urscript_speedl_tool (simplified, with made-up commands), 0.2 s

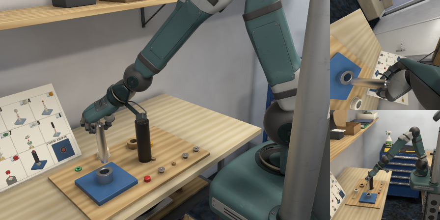R -223 442 833, -18 82 55, -95 1 -31, 20, tips 16 27 124, 21 63 126, 5 61 125. Base. Camera 665, -2 43 90, 100 5 0

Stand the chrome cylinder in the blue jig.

speedl(in_tool([0.044, 0.006, 0.048, 0.00, 0.00, 0.00]), a=5)
rq_move(240)
set_thumb([0.000, 0.000, 0.000])
set_index([0.000, 0.000, 0.000])
set_middle([0.000, 0.000, 0.000])
set_base([0.000, 0.000, 0.00])
